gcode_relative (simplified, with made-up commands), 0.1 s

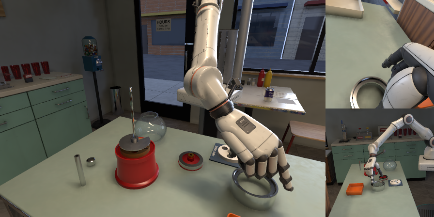R 536 444 101, -31 11 -95, 29 96 2, 99, tips 22 -16 175, 22 147 177, 9 62 106, -14 57 94, -30 56 84. Base. Camera 1019 505 450, -70 -61 -38, -65 76 -1

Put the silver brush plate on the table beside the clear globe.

G91 G1 X1.2 Y-2.0 Z9.6 A0.0 B0.0 C0.0 S93.2
M100 (thumb) 0.3 5.3 0.5
M100 (index) -0.5 -2.6 0.8
